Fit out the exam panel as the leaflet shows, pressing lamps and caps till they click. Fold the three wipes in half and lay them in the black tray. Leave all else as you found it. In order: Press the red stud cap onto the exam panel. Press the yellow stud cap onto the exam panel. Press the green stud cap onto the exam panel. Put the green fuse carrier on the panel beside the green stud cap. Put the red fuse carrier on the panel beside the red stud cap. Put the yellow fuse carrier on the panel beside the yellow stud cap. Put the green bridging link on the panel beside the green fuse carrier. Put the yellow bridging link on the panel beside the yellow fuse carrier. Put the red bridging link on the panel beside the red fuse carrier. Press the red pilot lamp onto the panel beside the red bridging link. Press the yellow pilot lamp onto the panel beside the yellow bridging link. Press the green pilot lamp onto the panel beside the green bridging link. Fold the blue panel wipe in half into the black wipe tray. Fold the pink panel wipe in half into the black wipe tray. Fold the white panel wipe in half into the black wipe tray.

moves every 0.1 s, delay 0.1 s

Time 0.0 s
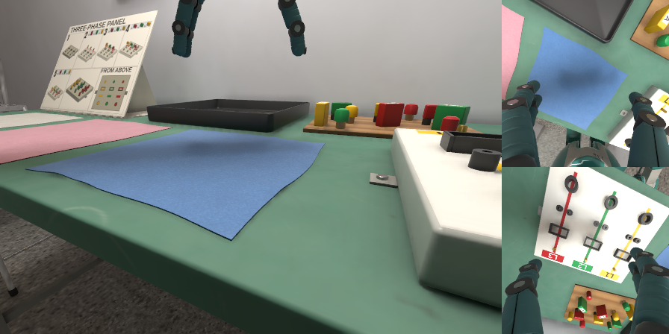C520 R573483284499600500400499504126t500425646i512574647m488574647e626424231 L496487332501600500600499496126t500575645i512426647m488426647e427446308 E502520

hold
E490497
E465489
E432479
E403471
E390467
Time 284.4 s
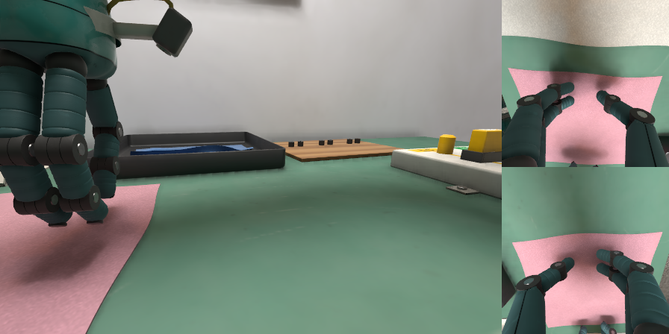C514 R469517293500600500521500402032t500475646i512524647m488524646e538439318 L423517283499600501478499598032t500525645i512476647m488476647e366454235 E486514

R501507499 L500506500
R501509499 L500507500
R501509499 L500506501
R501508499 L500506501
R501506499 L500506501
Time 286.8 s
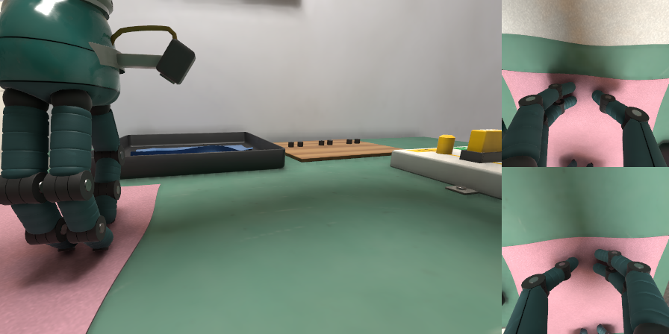C514 R469522292500600499522499402020t500482646i512522647m488517646e537441319 L423520283499600500478500598021t500517645i512477647m488480647e366455236 E486514

Rt500505500m500496500 Lt500495500
Rt500505500m500495500 L499501501t500495500
Rt500506500m500494500 Lt500495500
Rt500506500m500494500 L500502501t500495500
Rt500506500m500494500 Lt500495500
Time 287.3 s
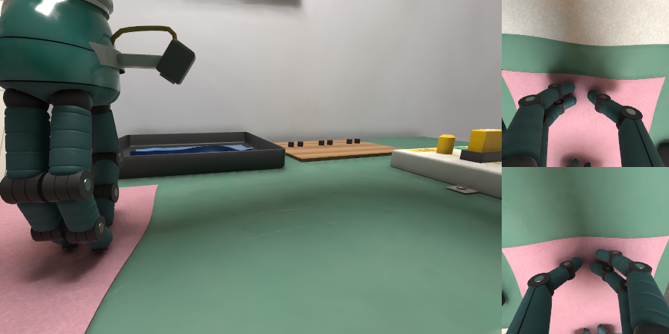C514 R469522292500600499522499402011t500490646i512522647m488513647e537441319 L423520283499600500478500598015t500511646i512477647m488479647e366455236 E486514

Rt500506500m500499499 Lt500494500
Rt500506500m500499499 Lt500494500
R500502502t500506499 Lt500494500
Rt500512494i500489497m500488496 Lt500494497i500505499m500506499
Rt500524484i500478492m500477490 Lt500480488i500517495m500518494
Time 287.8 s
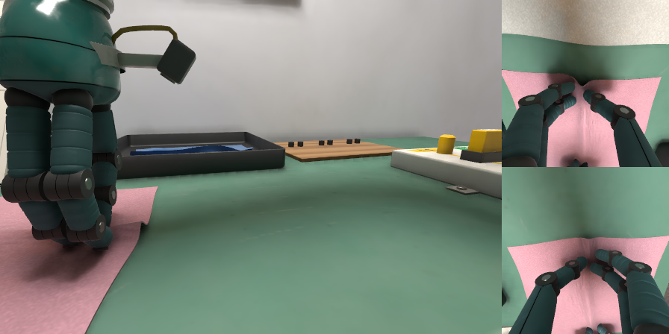C514 R469522292499600499522500402006t500495646i512523647m488514647e537441319 L423520283499600500478499598010t500505647i512477647m488479647e366455236 E486514

R500503501t500532474i500469486m500468483 Lt500471478i500527489m500528488
Rt500527478i500477489m500470484 L499502501t500472478i500527488m500528487
Lt500476481
Rt500526480i500481491m500472485 L500501501t500486490m500516492
R501502501 L500501500t500487491i500514494m500512495
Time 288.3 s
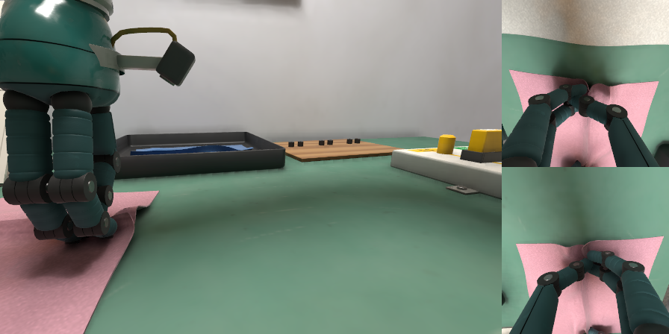C514 R469522292499600499522499402000t500502642i512511643m488509646e537441319 L423521283499600500478499598000t500485634i512494641m488499640e366455236 E486514

R500500500500500500500 L500500500t500487490i500516493m500513494
Lt500487490m500515493
Lm500515492
Li500516492m500515492
hold
R500500501t500525481
R500497501t500514489i500489495m500482491 L500496500t500497497i500508496m500507496
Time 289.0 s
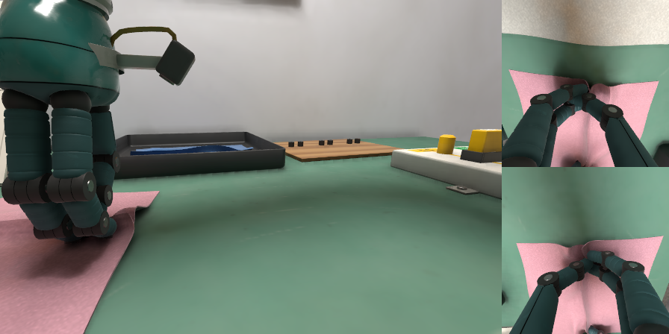C514 R469522292499600499522499402000t500502642i512511643m488509646e537441319 L423521283499600501478499598000t500485636i512495642m488498642e366455236 E486514

R500493500t500491500i500503500m500501498 L500492500t500517505i500492502m500490502
R500491500t500474504i500513503m500515501 L500491500t500535509i500481505m500478505
R500491500t500471504i500516503m500518501 L500492500t500539509i500480504m500478504
R500494500t500475503i500514503m500517502 L500495500t500536511i500479506
Rt500490501i500506501m500507501 Lt500526508
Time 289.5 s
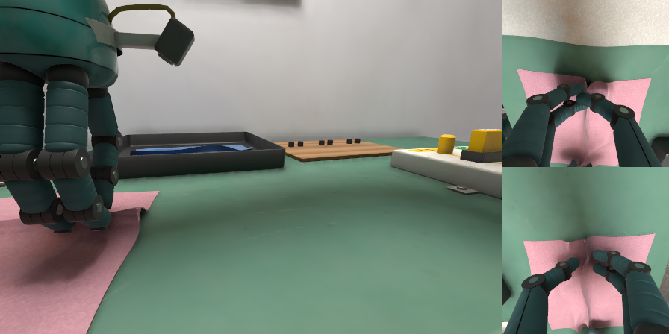C514 R469518292499600499522500402031t500475645i512524646m488523646e538439318 L423517283499600501478499598016t500516644i512481646m488484645e366454235 E486514

Rt500498500 Lt500509501i500494501
Rt500502500 Lm500497501
Lt500503500
hold
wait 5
R500502499 L500502500
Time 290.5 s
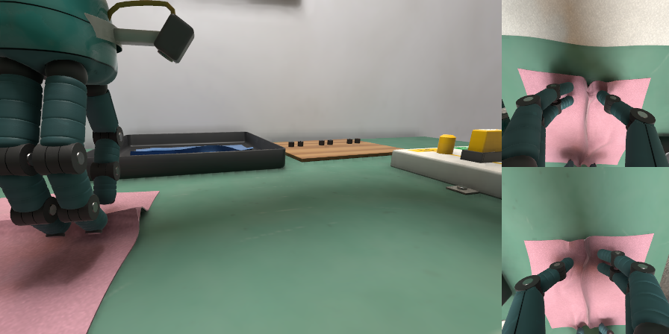C514 R469518292499600499522500402035t500474645i512526647m488526647e538439318 L423517283499600501478499598033t500526645i512475647m488475647e366454235 E486514

R500505499 L500504500
R500507499 L500506501
R500507499 L500506501
R501506499 L499506500
R501507498 L499506500
